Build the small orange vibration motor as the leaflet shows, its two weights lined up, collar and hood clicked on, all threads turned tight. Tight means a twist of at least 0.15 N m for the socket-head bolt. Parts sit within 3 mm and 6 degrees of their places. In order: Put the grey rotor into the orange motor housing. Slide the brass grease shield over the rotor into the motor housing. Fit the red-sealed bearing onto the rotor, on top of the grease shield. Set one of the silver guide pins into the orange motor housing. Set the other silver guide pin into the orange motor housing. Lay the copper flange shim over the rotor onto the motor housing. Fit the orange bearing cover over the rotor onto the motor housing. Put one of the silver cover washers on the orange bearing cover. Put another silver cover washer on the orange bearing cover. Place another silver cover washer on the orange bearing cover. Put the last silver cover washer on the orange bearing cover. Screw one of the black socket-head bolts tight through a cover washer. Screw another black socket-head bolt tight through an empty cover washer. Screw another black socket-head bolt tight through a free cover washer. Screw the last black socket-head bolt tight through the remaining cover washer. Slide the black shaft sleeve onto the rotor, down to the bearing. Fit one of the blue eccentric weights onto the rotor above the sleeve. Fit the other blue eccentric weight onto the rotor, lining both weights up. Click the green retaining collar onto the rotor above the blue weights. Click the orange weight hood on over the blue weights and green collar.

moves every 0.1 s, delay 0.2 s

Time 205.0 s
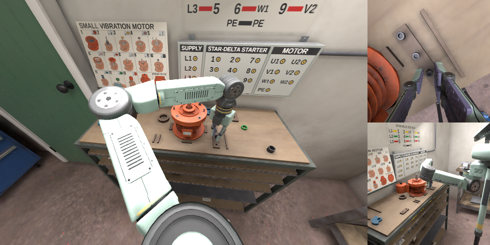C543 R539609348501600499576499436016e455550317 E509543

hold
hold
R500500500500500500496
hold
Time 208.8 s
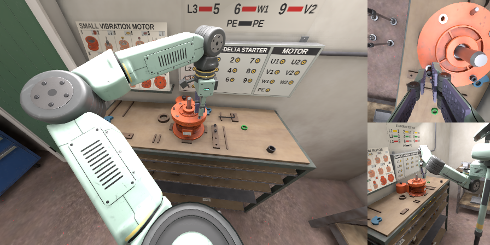C543 R518578352500600500487500599011e446534300 E509543

R500505500
R500506500
R500506500
R500506500
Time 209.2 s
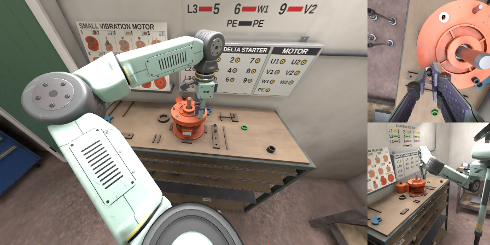C543 R518581353500600500487500599011e446535300 E509543

R500505500
R500499500
R500499500500500500497
R500499500500500500500
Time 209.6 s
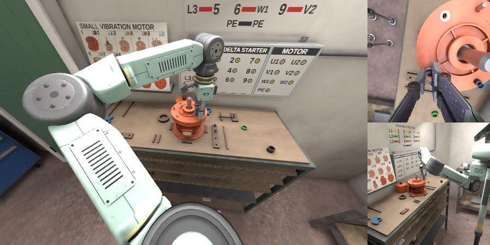C543 R518582353500600500487500599010e446535300 E509543

hold
hold
hold
R500499501500522500500
R499499501500544500500
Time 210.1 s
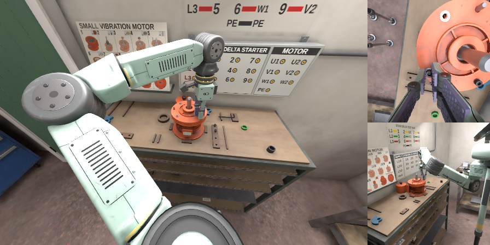C543 R518582352500600500487500599010e446535300 E509543

R499499501500553500500
R499498501500554500500e498525514
R499498501500553499500
R499498501500553499500e500513507
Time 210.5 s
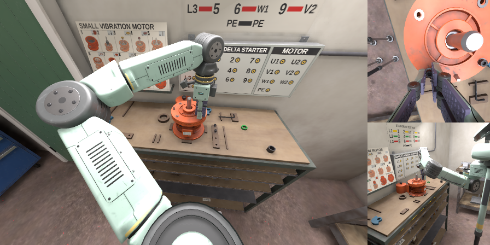C543 R517582352500600500547500588010e444544305 E509543

R500498501500552500500e501502502
R500498501500552500500e501495498
R500498501500553500500
R500498501501553500500e500499500
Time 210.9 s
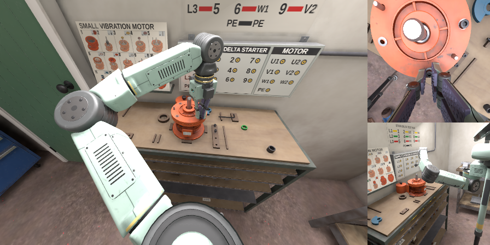C543 R517582352500600499596500528010e444547307 E509543

R500498501500554500500e500499500
R500498501500553500500e501497499
R500498501500553499500e501501501
R500498501500553499500e500498499
